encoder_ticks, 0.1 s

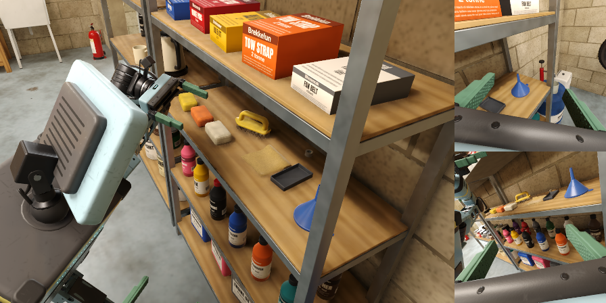R joints 65 28 -18 132 -85 61 -10, 414 -41 85, 8 99 -7, 98 -9 -17, 110. L joints 79 93 31 141 -84 79 33, 330 324 310, 97 -16 -19, -21 -93 -29, 110. Torso joints 320. Camera 628 -354 703, -23 78 -58, 96 29 0
2792,2364,1847,3545,1076,2747,1936,110,2944,3112,2403,3649,1093,2947,2421,110,320

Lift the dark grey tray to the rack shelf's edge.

2791,2363,1846,3543,1075,2747,1934,110,2931,3086,2386,3640,1040,2966,2394,89,320
